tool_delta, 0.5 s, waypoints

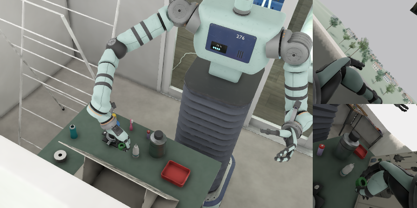R -73 1095 814, 0 100 0, 82 0 -58, 21, tips 14 21 105, 20 54 106, 5 55 105. L 396 781 611, -96 -14 -24, -25 1 97, 81, tips 13 10 103, 18 -89 104, 3 -89 105. Base. Camera 1188, 4 72 69, 100 -6 0

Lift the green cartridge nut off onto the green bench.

R501500569501499532485t500509498i499495498m500496499 L500500500 B500500500
